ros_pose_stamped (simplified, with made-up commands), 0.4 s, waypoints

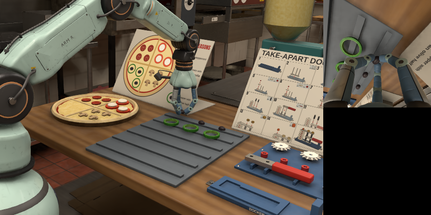R 623 -15 47, 1 1 -100, 100 3 1, 13, tips 0 -15 147, 11 8 146, -13 9 146. Base. Camera -391 -812 500, 71 62 -33, 67 -74 3
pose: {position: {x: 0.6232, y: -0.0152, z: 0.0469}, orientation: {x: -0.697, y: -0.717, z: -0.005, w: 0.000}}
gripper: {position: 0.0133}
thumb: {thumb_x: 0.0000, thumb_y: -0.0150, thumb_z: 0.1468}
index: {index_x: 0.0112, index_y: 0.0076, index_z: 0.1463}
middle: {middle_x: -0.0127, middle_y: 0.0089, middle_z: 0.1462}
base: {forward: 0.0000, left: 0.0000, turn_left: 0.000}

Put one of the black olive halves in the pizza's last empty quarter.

pose: {position: {x: 0.5821, y: 0.0558, z: 0.0619}, orientation: {x: -0.696, y: -0.718, z: -0.003, w: 0.001}}
gripper: {position: 0.0014}
thumb: {thumb_x: 0.0000, thumb_y: -0.0080, thumb_z: 0.1438}
index: {index_x: 0.0052, index_y: 0.0026, index_z: 0.1423}
middle: {middle_x: -0.0057, middle_y: 0.0029, middle_z: 0.1422}
base: {forward: 0.0001, left: -0.0005, turn_left: 0.000}
